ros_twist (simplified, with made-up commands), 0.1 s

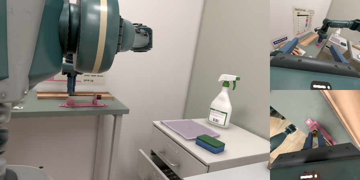R 512 -205 70, -1 1 -100, 91 -41 -1, 17. L 416 115 272, 53 -83 -18, -84 -54 4, 110. Camera -452 -138 318, 91 -34 -22, -32 -94 13

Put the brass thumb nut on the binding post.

right_twist: {linear: {x: 0.001, y: -0.002, z: -0.013}, angular: {x: 0.00, y: 0.00, z: 0.00}}
right_gripper: {position: 0.007}
left_twist: {linear: {x: 0.000, y: 0.000, z: 0.000}, angular: {x: 0.00, y: 0.00, z: 0.00}}
left_gripper: {position: 0.110}
